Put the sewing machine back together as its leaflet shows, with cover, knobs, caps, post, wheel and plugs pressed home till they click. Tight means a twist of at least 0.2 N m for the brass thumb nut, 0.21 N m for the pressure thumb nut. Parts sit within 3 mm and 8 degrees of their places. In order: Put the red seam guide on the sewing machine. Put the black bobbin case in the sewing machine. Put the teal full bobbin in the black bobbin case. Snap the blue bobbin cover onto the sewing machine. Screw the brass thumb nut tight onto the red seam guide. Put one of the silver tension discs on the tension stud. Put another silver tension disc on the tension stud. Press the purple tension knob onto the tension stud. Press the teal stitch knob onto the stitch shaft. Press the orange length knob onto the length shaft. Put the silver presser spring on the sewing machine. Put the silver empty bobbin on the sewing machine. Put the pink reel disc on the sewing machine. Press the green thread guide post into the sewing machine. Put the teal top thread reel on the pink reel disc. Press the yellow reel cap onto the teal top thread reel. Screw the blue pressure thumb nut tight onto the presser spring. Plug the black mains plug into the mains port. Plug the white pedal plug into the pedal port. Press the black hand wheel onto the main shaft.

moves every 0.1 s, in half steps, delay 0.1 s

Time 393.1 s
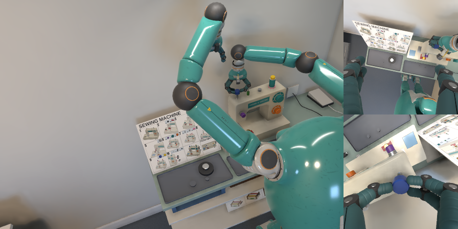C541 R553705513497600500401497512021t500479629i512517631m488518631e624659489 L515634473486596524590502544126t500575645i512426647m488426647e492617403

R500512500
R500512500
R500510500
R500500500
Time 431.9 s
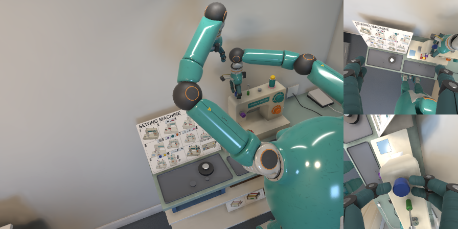C541 R552708513499600500494500600030t500476629i512523630m488524631e622661488 L515634473486596524590502544126t500575645i512426647m488426647e492617403

hold
hold
R500492500
R500482500
R502472500
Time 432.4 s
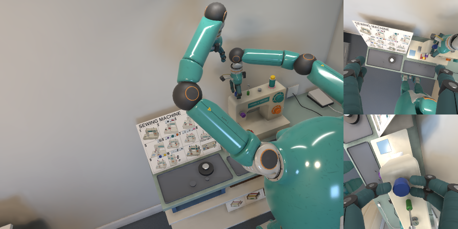C541 R552708513499600500494500600030t500476629i512523630m488523631e622661488 L515634473486596524590502544126t500575645i512426647m488426647e492617403

R508468502t500496500i500504500m500504500
R527480509t500490502i500512505m500513504
R542496514t500487509i500520516m500520515
R542510514t500481515i500517514m500517514
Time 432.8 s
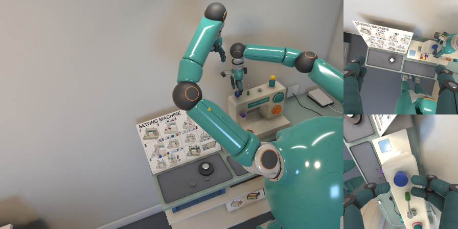C541 R554702513499600500493500600038t500472630i512527632m488527632e624658488 L514634472486596524590502544126t500575645i512426647m488426647e492617403

R533514510
R517510504i500506503m500506503
Rt500497502
hold
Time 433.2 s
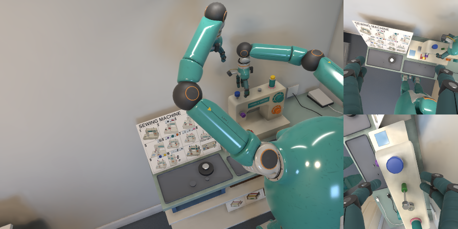C541 R562704515499600500493500600076t500453646i512546646m488546646e631659492 L515634473486596524590502544126t500575645i512426647m488426647e492617403

Rt500498500
hold
Rt500499500
Rt500498500i500502500m500502500
Rt500492502i500508502m500508502
Rt500486502i500517501m500517501
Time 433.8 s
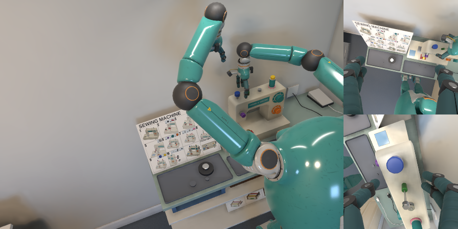C541 R561704515499600500493500600082t500450646i512549647m488549647e631659492 L515634473486596524590502544126t500575645i512426647m488426647e492617403

Rt500479500i500519500m500522500
Rt500485499i500517498m500518498
Rt500489498
Ri500505499
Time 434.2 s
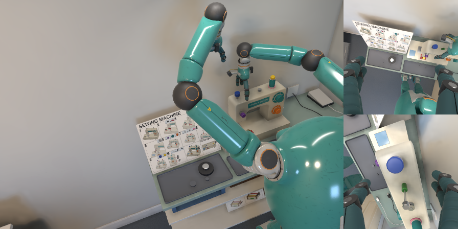C541 R561704515499600500493500600123t500430647i512569647m488571647e631659492 L515634473486596524590502544126t500575645i512426647m488426647e492617403

Rm500501500
hold
R500490500500494500500t500509500i500491500m500491500
R500470502500484502500t500512500i500487500m500487500
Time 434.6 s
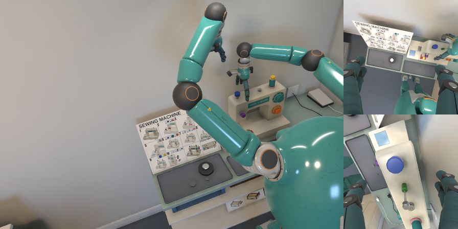C541 R561704515499600500493500600126t500425645i512574646m488574646e631659492 L515634473486596524590502544126t500575645i512426647m488426647e492617403

R506450499499466504500t500511500i500488500m500489500
R522436495501448504500t500508500i500489500m500489500e525466498
R547444487502436507500t500506500i500488500m500488500
R579468478501432506500t500506500i500488500m500489500
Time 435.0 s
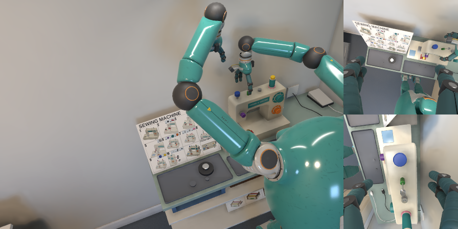C541 R563695515497600499469500595103t500439646i512559647m488560647e633655491 L514634473486596524590502544126t500575645i512426647m488426647e492617403

R601490473501430506500t500506500i500488500m500489500
R606498470502432507500t500507500i500488500m500488500
R607500469502434507500t500508500i500488500m500488500
R605500468502434507500t500509500i500488500m500488500e615512491
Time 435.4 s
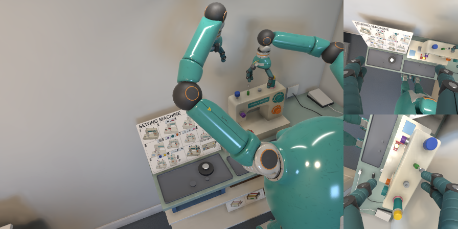C541 R586690508491600499423494563078t500447646i512542647m488543647e663657494 L515634473486596524590502544126t500575645i512426647m488426647e492617403

R605500468502432507500t500509500i500488500m500488500
R607500469505432505500t500509500i500488500m500488500
R607500469507434506500t500509500i500489500m500488500
R606500470506434508500t500511500i500494500m500494500
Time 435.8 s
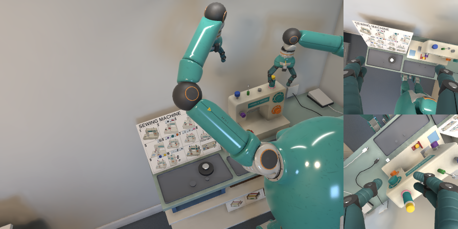C541 R608690501487599499402488517053t500458646i512528647m488529647e687660489 L515634473486596524590502544126t500575645i512426647m488426647e492617403

R604502470506432508500t500512500i500496500m500495500
R600508471509430506500t500513500m500498500
R578530476509432506500t500505499i500496499m500495499
R547562487509432506500t500514495i500488496m500488496e562514449
